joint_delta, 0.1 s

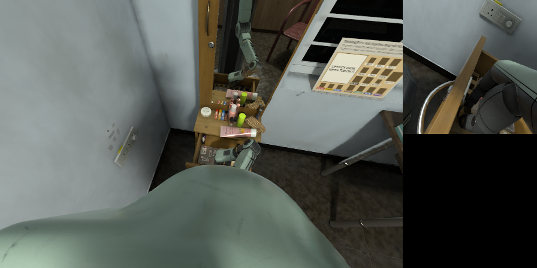R joints 18 10 73 34 -102 -106, 447 -14 59, -12 1 -99, -3 100 1, 4, tips 19 39 149, 21 70 150, 8 54 76, -14 52 68. Torso joints 591. Base. Camera 96 17 1005, 50 13 -86, 25 -97 0

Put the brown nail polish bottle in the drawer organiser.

R500502489499508494496t501512496i502487496m500499501r500500500 B500500500
